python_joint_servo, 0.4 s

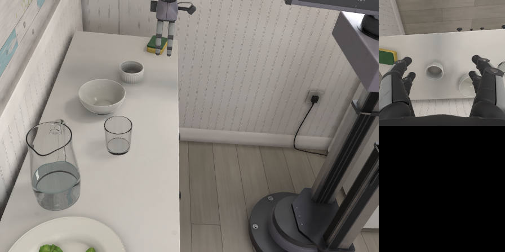R joints 4 106 106 0 -90 -93, 740 -54 190, 0 0 -100, 3 100 0, 120, tips 18 -68 147, 18 68 147, -18 68 147, -18 -68 147. Torso joints 926. Camera 763 1138 857, -9 -75 -65, -99 3 11
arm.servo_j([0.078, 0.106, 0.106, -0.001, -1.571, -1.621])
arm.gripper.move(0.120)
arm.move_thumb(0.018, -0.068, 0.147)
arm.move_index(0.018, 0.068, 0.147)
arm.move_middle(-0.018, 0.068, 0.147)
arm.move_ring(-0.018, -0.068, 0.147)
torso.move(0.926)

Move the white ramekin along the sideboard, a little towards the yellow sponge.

arm.servo_j([0.108, 0.143, 0.143, 0.000, -1.572, -1.440])
arm.gripper.move(0.113)
arm.move_thumb(0.018, -0.065, 0.146)
arm.move_index(0.018, 0.064, 0.146)
arm.move_middle(-0.018, 0.064, 0.146)
arm.move_ring(-0.018, -0.064, 0.146)
